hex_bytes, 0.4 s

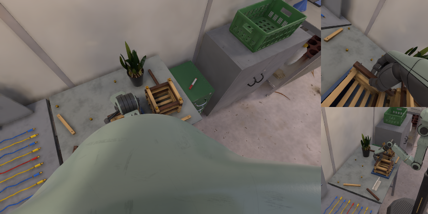R -209 734 337, 1 100 -5, -55 5 83, 13, tips 21 43 148, 28 76 148, 4 74 147, -14 49 80. Base. Camera 878, 0 90 44, 100 0 0

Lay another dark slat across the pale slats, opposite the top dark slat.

7FB80A8F4800800800FFF800800800800800800800800800800800800800800800
